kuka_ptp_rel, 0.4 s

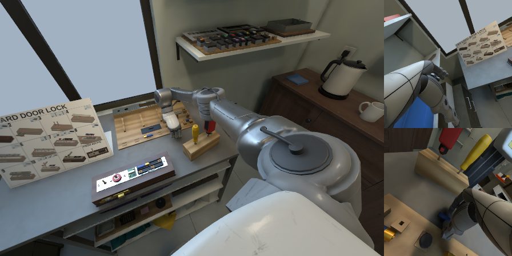R joints 61 38 -71 29 -84 105 12, 619 -343 8, 0 0 -100, -98 21 0, 6, tips 17 35 122, 19 67 124, 7 47 80, -11 43 71. L joints -16 86 59 129 95 -95 32, 405 514 466, 0 0 -100, -100 0 0, 104, tips 9 10 133, 25 -112 135, 7 -113 135, -11 -113 131. Torso joints 722. Base. Head -39 46. Camera 118 -49 662, 54 -44 -72, -63 -78 0

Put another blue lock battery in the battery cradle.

R: PTP_REL {A1 0.01, A2 -0.04, A3 -0.01, A4 -0.08, A5 -0.01, A6 0.01, A7 -0.05}
R: GRIP(0.0)
R: SET_thumb({thumb_x 1.3, thumb_y 4.6, thumb_z 0.0})
R: SET_index({index_x 1.0, index_y -5.8, index_z 0.2})
